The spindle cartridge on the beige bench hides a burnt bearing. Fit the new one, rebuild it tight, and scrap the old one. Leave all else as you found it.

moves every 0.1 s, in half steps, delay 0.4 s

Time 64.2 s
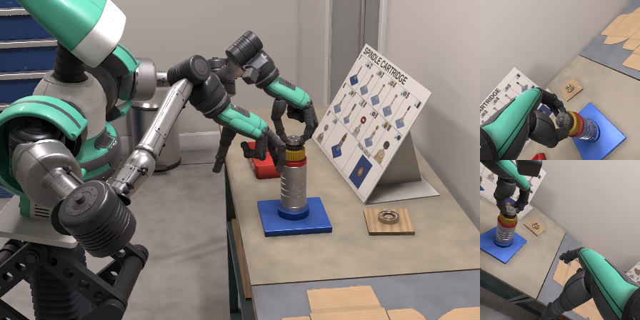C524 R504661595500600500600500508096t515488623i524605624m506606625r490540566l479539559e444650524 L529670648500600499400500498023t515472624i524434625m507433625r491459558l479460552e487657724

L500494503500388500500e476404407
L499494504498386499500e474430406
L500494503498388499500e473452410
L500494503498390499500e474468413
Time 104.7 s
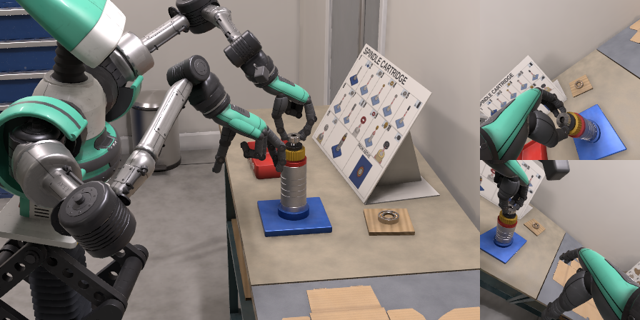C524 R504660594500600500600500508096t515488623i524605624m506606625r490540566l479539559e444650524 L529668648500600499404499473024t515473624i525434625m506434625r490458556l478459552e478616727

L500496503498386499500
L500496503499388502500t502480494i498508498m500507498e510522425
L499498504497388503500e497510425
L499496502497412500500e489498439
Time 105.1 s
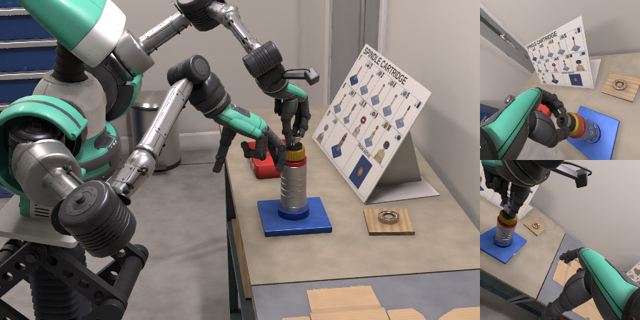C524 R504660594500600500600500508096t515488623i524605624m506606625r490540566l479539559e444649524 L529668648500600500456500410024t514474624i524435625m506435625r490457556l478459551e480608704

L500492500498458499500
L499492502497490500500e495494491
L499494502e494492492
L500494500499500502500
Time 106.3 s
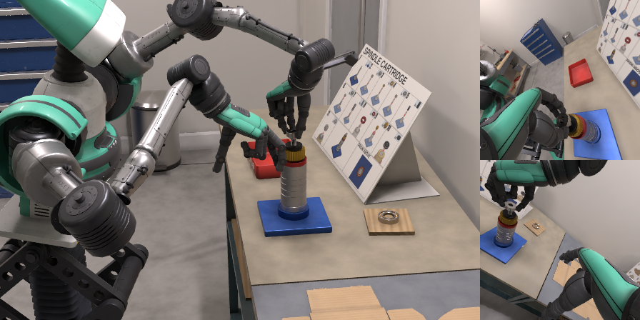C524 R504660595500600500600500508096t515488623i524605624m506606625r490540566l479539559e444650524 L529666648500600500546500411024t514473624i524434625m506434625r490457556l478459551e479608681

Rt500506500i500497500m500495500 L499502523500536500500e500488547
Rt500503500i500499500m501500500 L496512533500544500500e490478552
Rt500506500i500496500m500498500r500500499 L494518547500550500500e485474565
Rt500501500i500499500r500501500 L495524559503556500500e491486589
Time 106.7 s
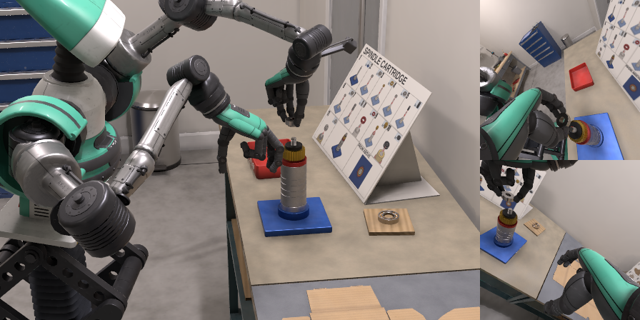C524 R504660595500600500600500508076t515501624i524589626m506593625r490540566l479539559e444650524 L529660652500600500542500409024t514473624i524434625m505434625r490457556l478459551e476603682

R499498504t500507500i500498500m500496500r500500499 L496526564501562498500
R509500520499494502500t500498500i500501500m500499500r500500501 L497530563500562500500i498510497m501508497
R518502538499488502500 L497534557502562501500e483510595
R529502558500482500500 L497538550502564501500e489530600
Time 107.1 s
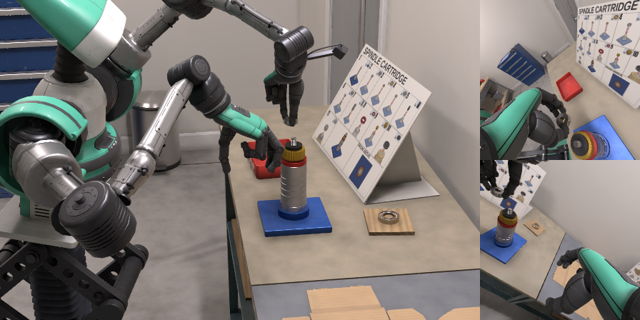C524 R504660595500600500600500508066t515507624i524587626m506589625r490540566l479539559e444650524 L528663660500600500508500400024t514473624i524434625m505434625r490457556l478459551e474599694

R538502573501476498500 L497540544500564500500e493550606
R541500581501474498500 L498546537500562500500e492562603
R539502585500474500500r500500499 L497550531500562500500e490572593
R539502585498474499500 L498552524501562498500e483570582
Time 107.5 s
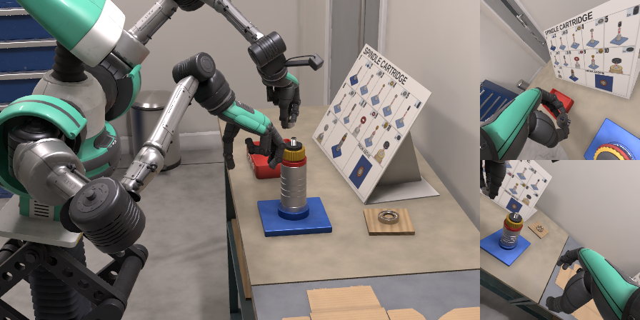C524 R506661600499600500599501514065t515507624i524587626m506587625r490540567l479539559e448650526 L527670673500600500461500408024t514473624i524434625m506434625r490457556l478459551e471599715

R542502584501474498500 L500556518501562498500e477572577
R542502584501472498500 L501560511500562500500e474572569
R542502584501472498500 L499566507500564500500e471574559
R538502579501476498500 L499568504498564499500e468570551
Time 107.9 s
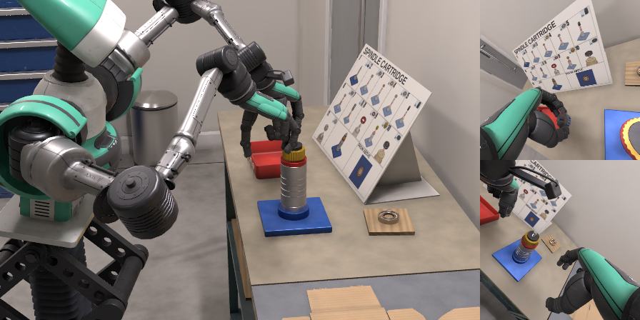C524 R515661618499600500594501533066t515506624i524587626m506587625r490540566l479539559e461650538 L527680681499600500423500437024t514473624i524434625m506434625r490457556l478459551e468611737

R534502572501478498500 L499566502498562499500e468562541
R526500556501482498500 L500564500500558500500e473552532
R519500537501488498500 L500560500500554500500
R510500516 L503544500498542499500
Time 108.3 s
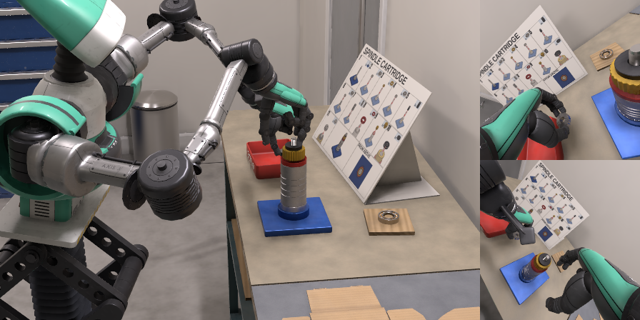C524 R524662637499600499586501552066t515506624i524587626m506587625r490540566l479539559e471649552 L527694683500600501402500480024t514473624i524434625m507434625r490457556l478459551e463627751

R502500504501498498500 L502530501497528500500
L500516500499514502500
L500504500500504500500
hold
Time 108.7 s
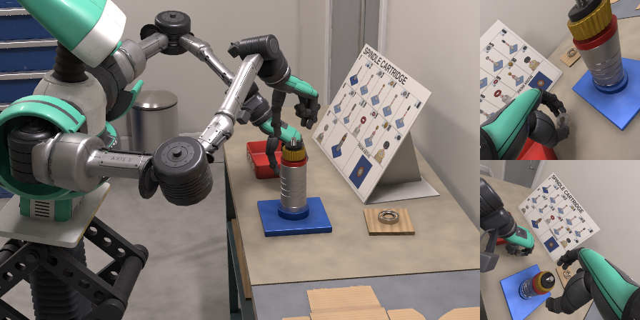C524 R529662648499600499579501561066t515506624i524587626m506587625r490540566l479539559e475648563 L527707683500600501403500522024t514473624i524434625m507434625r490457556l478459551e457638758

hold
R502516504 L500516500
R505534507 L500532500
R503550505 L500532500
R502556501 L500520500
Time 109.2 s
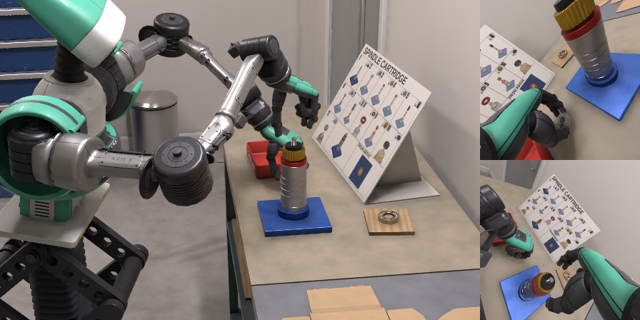C524 R529662648500600500579500562066t515506624i524587626m506587625r490540566l479539559e475648563 L527710683500600501405500532024t514473624i524434625m507434625r490457556l478459551e456640759

R500550500 L500510500
R500536500
R500518500
R500506500
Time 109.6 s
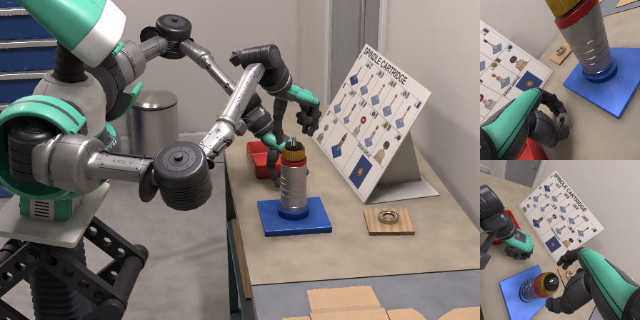C524 R529669649500600500579500562066t515506624i524587626m506587625r490540566l479539559e475651563 L527715683500600500405500532024t514473624i524434625m507434625r490457556l478459551e457641759

hold
hold
Rt500503500i500498500m500497500 L500502500t502485496i499507498m500506498
Rt500509500i500492500m500492500 L500500500t501495499i500502499m500502499
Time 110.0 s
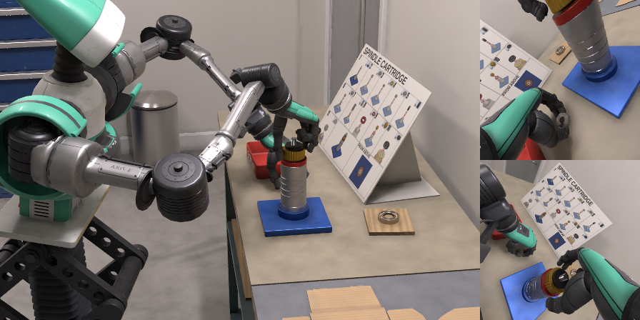C524 R529677649500600500579500562066t515506624i524587626m506587625r490540566l479539559e475655562 L527716683501600500405500532024t514473624i524434625m506434625r490457556l478459551e457642759

Rt500512500i500489500m500488500 Lt500501500i500499500m500499500
Rt500512500i500489500m500488500 Lt500501500m500499500
Rt500510500i500488500m500488500 Lt500501500i499498500m500498500
Rt500497500i500498500m500499500 Lt500502500i500498500m500498500
Rt500506499i500497499m500497499 Lt500505500i500494500m500494500r500501501l500501501
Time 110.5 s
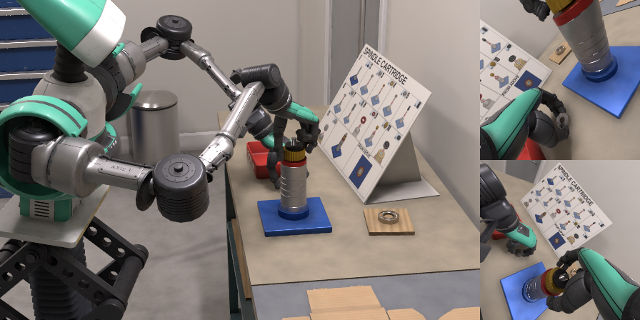C524 R529677649500600500579500562056t515511624i524583626m506582625r490540566l479539559e474655561 L527716683500600500405500532025t514474624i524434625m506434625r490457556l478459551e457642759

Rt501515497i499495498m500495497r500500497l501501498 Lt501510500i500490500m500490500r500501502l500501504
Rt502522496i499491498m500491497 Lt501508500r500502506l500501503
Rt502520496r500500497l501501497 Lr500501504l501502504
Rt501520496i499489498m500489497r500500497 Lr500501507l501502503
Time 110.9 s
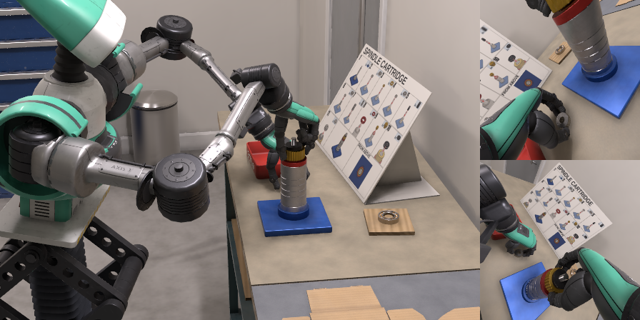C524 R530677649500600500579500562045t515515625i524575626m506575626r490540566l479539559e475655561 L527716683500600500405500532030t514476624i524431625m506431625r490457556l478459551e457642759

Rr500500497l500500498 Lr500501505l501501503
Rr500500497l500500498 Lr500501503
R500496500r500500497l500500498 Lr500500502l500500502
Lr500500501
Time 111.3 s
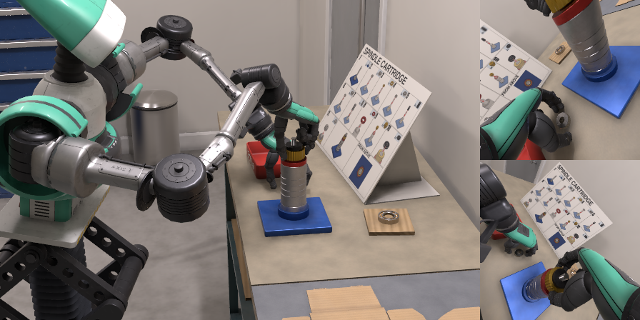C524 R529677649500600500579500562042t515518624i524575625m506574625r490540563l479540557e474655561 L527716683500600500405500532048t515484624i524422625m506422625r490459561l478461556e457642759

Rt502520496r500501497l500501498
hold
hold
R499478502r500501499l500501498 Lt500505500i500494500m500494500
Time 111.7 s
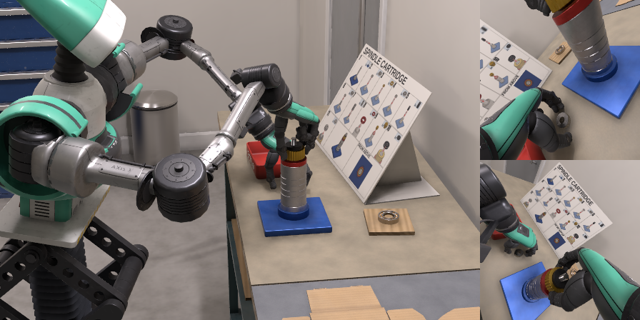C524 R530677649500600500579500562042t515518624i524575625m506574625r490540559l479540554e475655561 L527716683500600500405500532048t515485624i524422625m506422625r490460566l479461558e457642759

R499456502 Lt500511500i500489500m500489500
R499434502 Lt500512500i500488500m500488500
R497422500r499501499 L499494502
R500426497 L497474500
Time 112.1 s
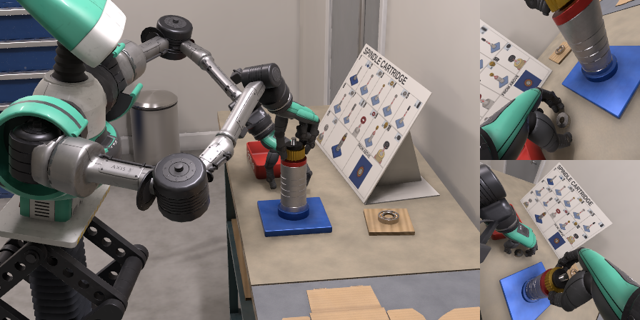C524 R530677649500600500579501562042t515518624i524575625m506574625r490541557l478541552e475655562 L527716683500600500405500532048t515485624i524422625m506421625r490460566l478462559e457642759

R502444491 L498450499500502500500
R505468478500502500500 L498424496500506500500
R509490461500506500500 L498406490500510500500
R516510443501508498500 L502404470499514502500
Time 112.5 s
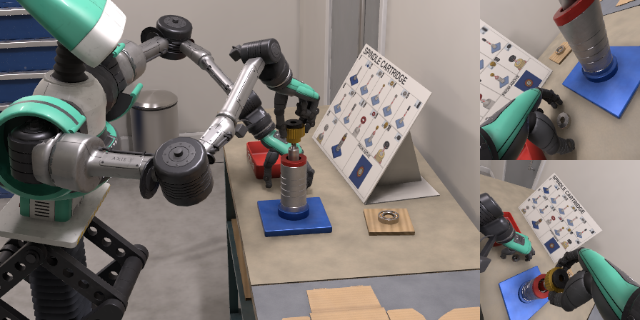C524 R529662649500600500579500562042t516517624i524575625m506574625r490542556l478542551e476648564 L527715683500600500405500531073t515497624i524409625m507409625r490460566l478462559e457642759

R521526429501508498500 L504410449499516502500
R524536416500508500500e477532450 L504418433500516500500e537452465
R526542410499510502500 L503422424500514500500
R524552416499512502500 L502424423500512500500
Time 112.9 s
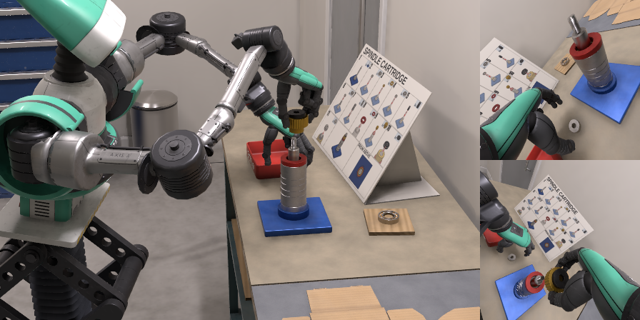C524 R531657643500600500580500560042t516517624i524575625m506574625r490542556l478542551e475645562 L527698682500600500407500537074t515498624i524409625m507409625r490460566l478462559e454639760

R520564426500512500500 L503424424500514500500
R515580442500512500500 L502426429500514500500
R511590459500512500500 L501432433500512500500
R506596477500512500500 L502448447500510500500
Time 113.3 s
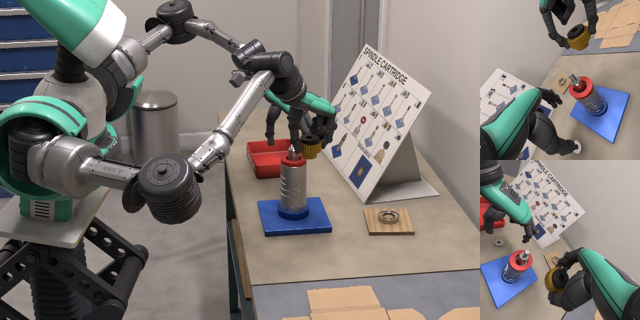C524 R537666625500600500584500554042t516517624i524575625m506574625r490542556l478542551e470651551 L528680667500600500412500547074t515498624i524409625m506409625r490460566l478462559e461630754

R502598491498510499500 L501466464500506500500e513478472
R500590497498510499500 L500482484e503484487
R499578502500508500500
R499558502500506500500 L500498500498500499500
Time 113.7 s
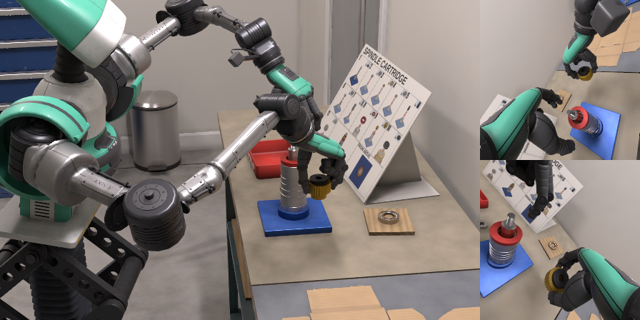C524 R541684614500600500589500546042t516517624i524575625m506574625r490542556l478542551e464659543 L529665651500600500417500555074t515498624i524409625m507409625r490460566l478462559e469621743

R500538500500504500500 L500500500
R500520500
hold
hold
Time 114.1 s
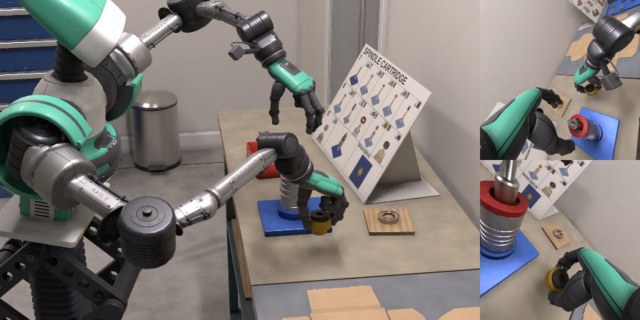C524 R541703613500600500592500540042t516517624i524575625m506574625r490542556l478542551e461666542 L529662648500600500418500557074t515498624i524409625m506409625r490460566l478462559e471618739

hold
R497514500 L500524500
R498530499 L500550497
R500530500 L501566498
R500520500 L501570498
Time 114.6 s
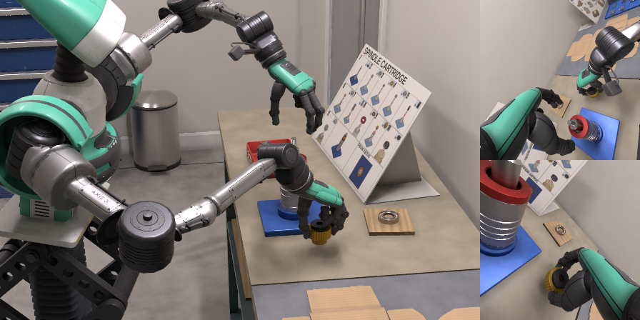C524 R541707613500600500592500539042t516517624i524575625m506574625r490542556l478542551e460668542 L529662648500600500418500557074t515498624i524409625m506409625r490460566l478462559e471618739

R500510500 L499562502e505516504
L499546502e503506500
L498524499e502504501
hold
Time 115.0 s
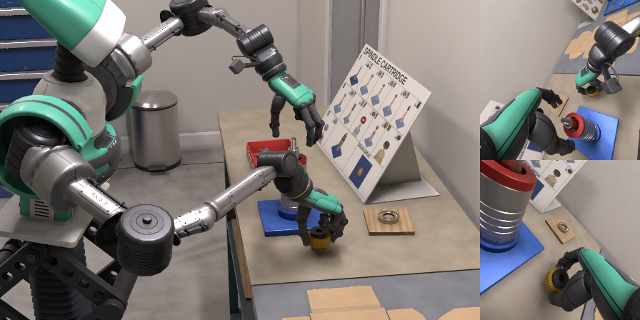C524 R541712613500600500592500539042t516517624i524575625m506574625r490542556l478542551e460670542 L529671648500600500418500557074t515498624i524409625m506409625r490460566l478462559e472621740

L500500500
hold
Rt500516497i499492499m500493498r500501500 Lt500496500i500504500m500503500
Rt500505500i500497500m500498500 Lt500491500i500510500m500508500
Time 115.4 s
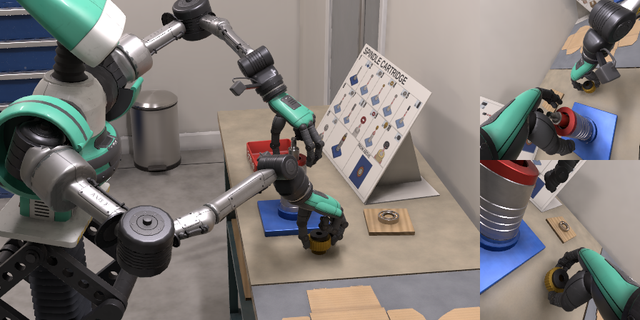C524 R541713613500600500592500539042t516517624i524575625m506574625r490542556l478542551e459671542 L529681648500600500418500557074t515498624i524409625m506409625r490460566l478462559e473624740

R500498500t500499500i500501500m500501500r500499500 Lt500487500i500513500m500512500
Rt500499500i500501500m500501500r500499500 Lt500488500i500513500m500512500
Rt500498500i500502500m500502500 Lt500489500i500507500m500512500
Rt500498500i500502500m500502500 Lt500498500i500501500m500500499
Rt500495500i500505500m500506500r500500501l500499501 Lt501489499i499504500m500502499r500500498l501499499
Rt500491500i500510500m500511500r500498503 Lt502481497i499508499m500505498r500500497l501499497
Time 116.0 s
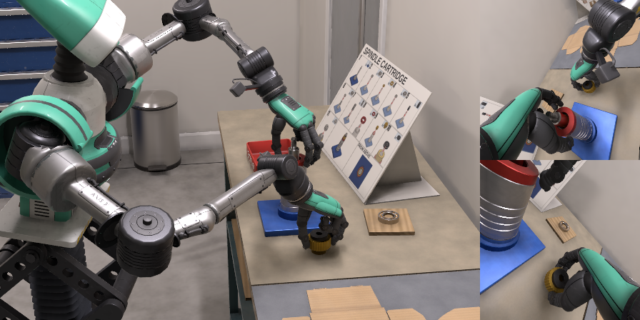C524 R541713613500600500592500539044t516516625i524576625m507575625r490542556l478542551e460671542 L529682648500600500418500557058t515490624i524418625m506416625r490460566l478462559e473624740

Rt500493500r500499506l501498505 Lt502480497i499510499m500508498
Rr500499504l501499504 Lt502479497i499513498m500511498r500500497l501500497
Ri499502500r500500503 Lr500500497l500500498
Rt500498500i499502500m500502500r500500502l501499503 L500494500l500500498
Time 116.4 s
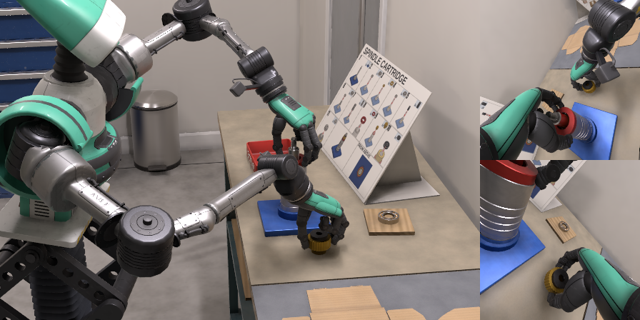C524 R541713613500600500592500539050t516513624i524579625m507578625r490542556l478541551e460671542 L529682648500600500418500557052t515488625i524421625m506420625r490460566l479461559e473624740

Rt500496500i500504500m500504500r500500502 L500474500r500500497l500500498
R497494500r500500502l501499503 L500450500
R497474500r500500502l500500502 L497426500m499509498r500499497l500499498
R499450502i500501500r500500502 L499414502
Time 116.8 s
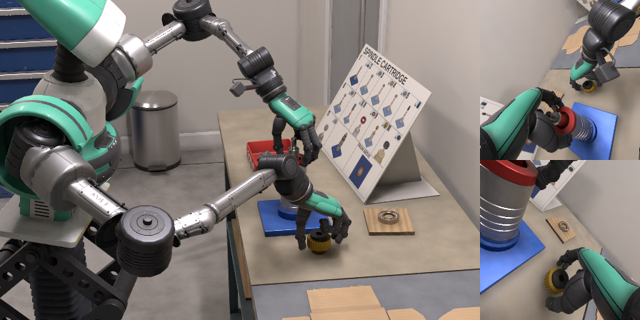C524 R541713613500600500592500539066t515507625i524587625m507587625r490540561l478540555e460671542 L529682648500600500418500557050t515486624i524421625m507421625r490460562l479461555e473624740

R498426509r500500502 L504428511e490480499
R493412520 L512456526m500509498r499499498l500499499e488490508
R488412542500492500500l500500501 L527490549e485506521
R482420563500484500500 L539518566
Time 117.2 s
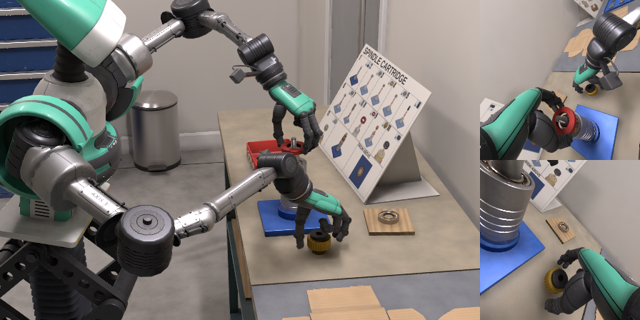C524 R541712613500600500592500539073t515503625i524591625m507591625r490540564l479538558e460670542 L529674648500600500418500557050t515486624i524421625m507421625r490460559l479461553e472622740

R480426574500482500500e533478538 L546532580
R478426576500484500500 L549536585r500498499l500499499
R478426573500484500500 L547544584
R477428572500484500500 L542556577
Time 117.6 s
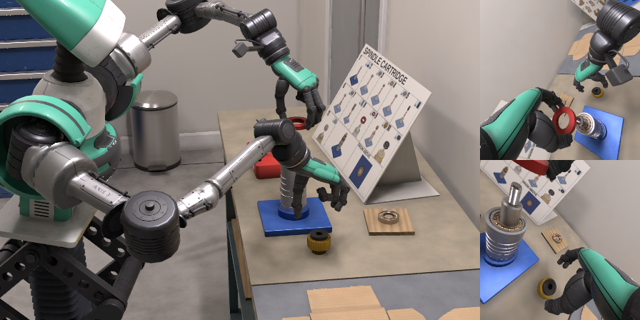C524 R539693618500600500591500541074t515503625i524591625m507591625r490540566l479539559e463663544 L532662653500600500418500557050t515486624i524421625m506421625r490458557l478459552e469620742

R478432570500486500500 L537572565e490528518
R482436566500488500500 L530584551500498500500
R485450550502488501500 L520594535
R489466535502492501500 L512602520
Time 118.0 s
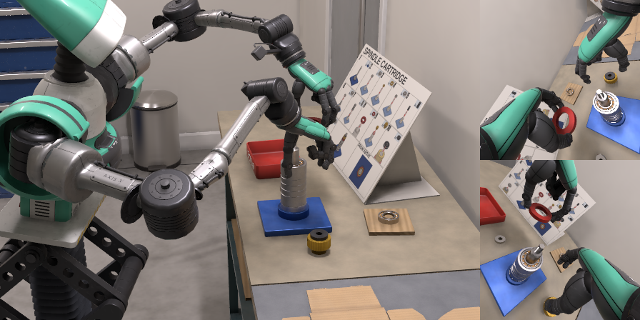C524 R534677634500600500585500552074t515503625i524591625m507591625r490540566l478539560e470657553 L542670671500600500418500557050t515486624i524421625m506421625r490457556l478458551e466628749

R494482516500496500500 L506600508
L502592501e508518496
L498572499
L500548500
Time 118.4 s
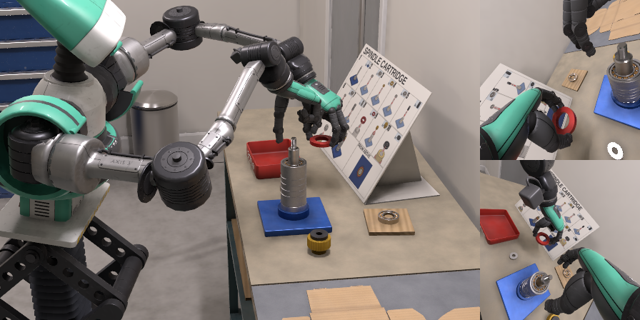C524 R530664648500600500580500560074t515503625i524591625m507591625r490540566l478539560e475650563 L549688683499600500417500556050t515486624i524421625m506421625r490457556l478458550e465635752

L500524500
hold
hold
hold
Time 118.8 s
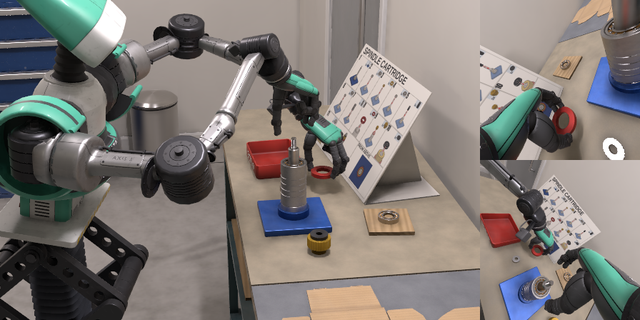C524 R529662650500600500579500562074t515503625i524591625m507591625r490540566l478539560e476648565 L549708684500600500417500556050t515486624i524421625m506421625r490457556l478458550e467640752

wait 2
R500500500
hold
L498498499
hold
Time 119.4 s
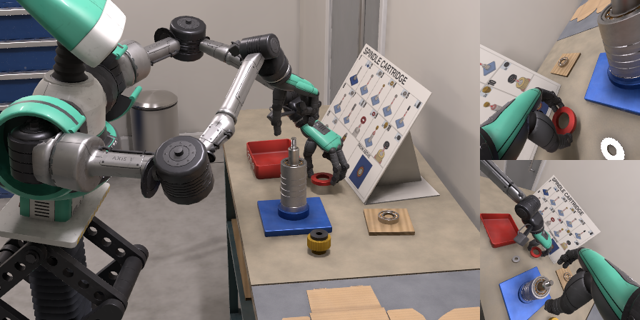C524 R529662650500600500579500562074t515503625i524591625m507591625r490540566l478539560e476648565 L549711684500600500417500556050t515486624i524421625m506421625r490457556l478458550e467641752

hold
R498520499 L500516500
R498540499 L500532500
R501556498 L500534500
R502562501 L502522501
R500566500 L499510502
R498562499
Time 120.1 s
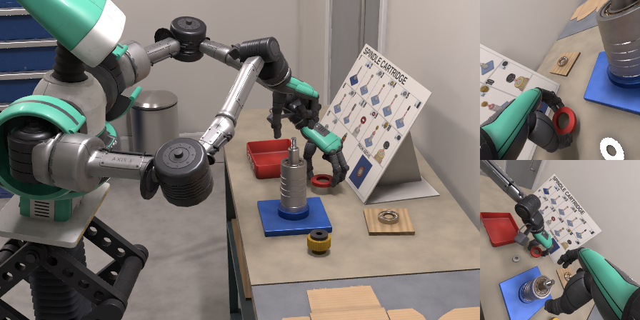C524 R529665649500600500579500562074t515503625i524591625m507591625r490540566l478539560e476649564 L549714684500600500417500556050t515486624i524421625m506421625r490457556l478458550e467641751

R500552500
R500538500e494526498
R500520500 L499504502
hold
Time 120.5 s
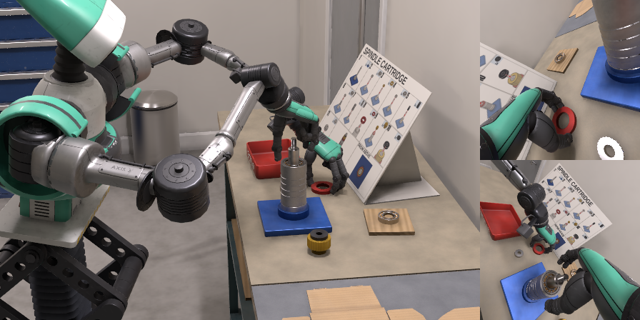C524 R529678649500600500579500562074t515503625i524591625m507591625r490540566l478539560e475656562 L549717684500600500417500556050t515486624i524421625m506422625r490457556l478458550e468643751

hold
Rt500502500i500497500m500497500 L499502502t501484498i498510499m501506499
Rt500508500i500492500m500492500 L499498502t500495500i499503500m500502500
Rt500512500i500488500m500488500 Lt500501500i500499500m500499500
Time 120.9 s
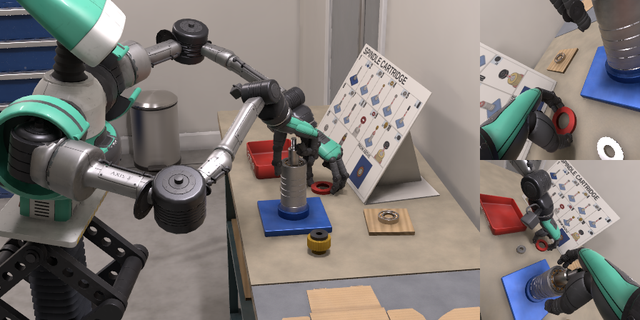C524 R529685649500600500579500562074t515503625i524591625m507591625r490540566l478539560e473661561 L549717684500600500417500556050t515486624i524421625m506422625r490457556l478458550e468642751

Rt499511500i500488500m500488500 Lt500501500
Rt499510500i500488500m500489500 Lt500501500i500498500m500498500
Rt500501500i500499500m500499500 Lt500502500i500498500m500498500
Rt501509499i499497499m500496498r500500498l501501498 Lt500505500i500494500m500494500r500501501l500501501
Rt501518498i498494499m499493498r500500497 Lt500511500i500490500m500490500r500501502l501503503
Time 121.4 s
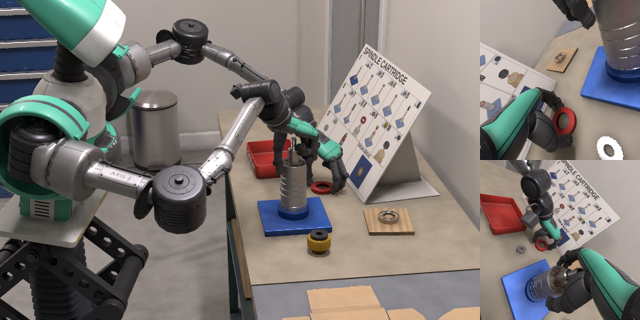C524 R529685649500600500579500562060t516509625i524584625m507584625r490540566l478539560e473661561 L549717684500600500417500556052t515488625i524421625m506421625r490457556l478458550e468642751

Rt501520497i499491499m499491498l501500497 Lt500508500m500491500r500502506l500501504
Rt502521497i499488499m500488498r500500497l501500497 Lr500501504l501501506
R500494500r500500497 Lr500502506l501501505
R500476500r500500497l500500498 Lr500501505
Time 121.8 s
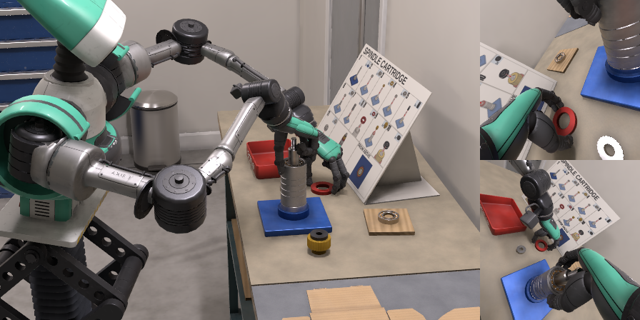C524 R529685650500600500579500562053t515512625i524580626m507580626r490540566l479539559e473661561 L549717684500600500417500556058t515490625i524417625m506418625r490457556l478458551e468642751

R500452500r500500497l500500498 Ll501501503
R497422500 Ll500500502
R497402500r500501497l500501498 Lr500500501
R499394502 Lr500500501
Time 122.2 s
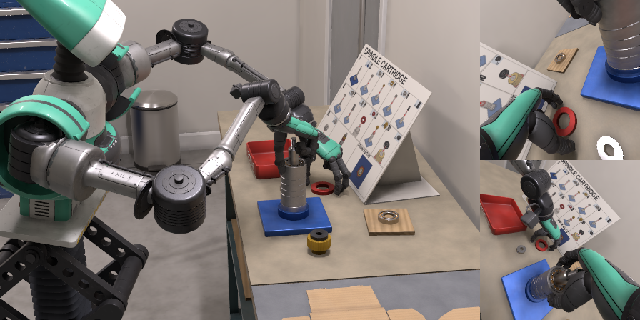C524 R529685649500600500579500562051t515514625i524579626m506579626r490540562l479539556e473661561 L549717684500600500417500556074t515498625i524409625m506409625r490459561l478460557e468642751

R499394502 L498496499
R497394500t500521496r500501498l500501498 L498480499
R498398499 L497456497
R499410494 L490436487
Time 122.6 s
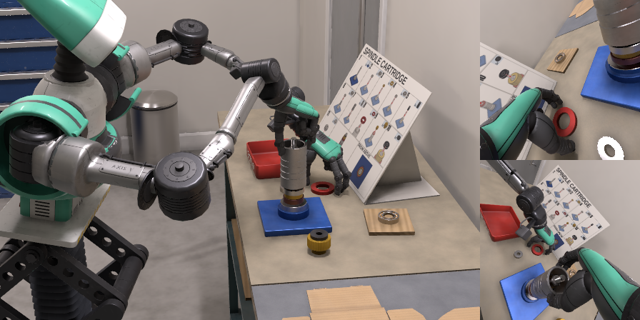C524 R529671649500600500579500562051t516513625i524579626m506579626r490540559l479540554e475653563 L549717684500600500417500556074t515498625i524409625m506409625r490460565l479461560e468642751

R503430487r499502499l500501499 L483424473e493470502
R514460470500504500500e497488500 L475424458
R527490449500508500500 L468426445
R538512430500510500500 L466430441
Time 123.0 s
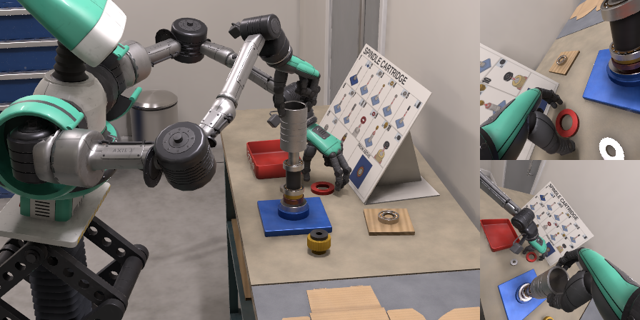C524 R530649649500600500579500562051t515513625i524579626m506579626r490541557l478541551e476641567 L549713684500600500417500556074t515498625i524409625m506409625r490460566l478461560e467641752

R544518417501512498500 L466428441
R543520414501512498500 L465428442
R544520417500512500500 L465428442e509464479
R542526418500514500500 L464428444500502500500e511462475
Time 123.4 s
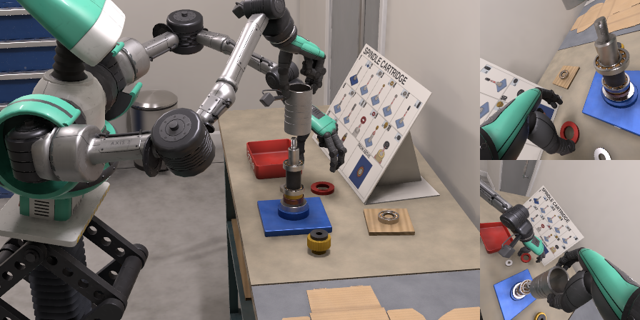C524 R533641643500600500580501560051t515513624i524579626m506579626r490543556l478542550e476637567 L544697676500600500417500556074t515498625i524409625m506409625r490460566l478461560e466636751

R544532419498514499500 L465430445e509460474
R540542424498516499500 L467432446
R535554430500516500500t502521496 L470438452
R530566442500514500500 L477452462
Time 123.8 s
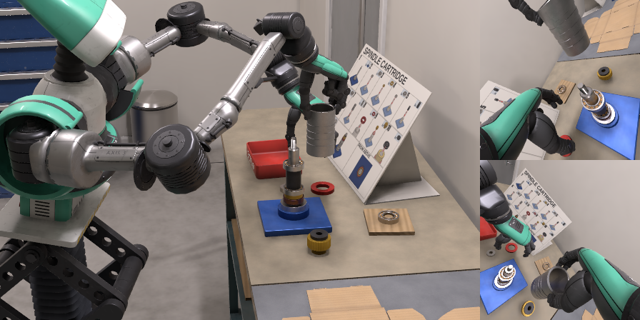C524 R543646625500600500585500552051t515513624i524579626m506579626r490543556l478542550e473641559 L538681663500600500417500556074t515498625i524409625m506409625r490460566l478461560e468629747

R527574452498512499500 L485466474
R518584466498512499500 L492484488
R512590476500512500500
R505586488500510500500
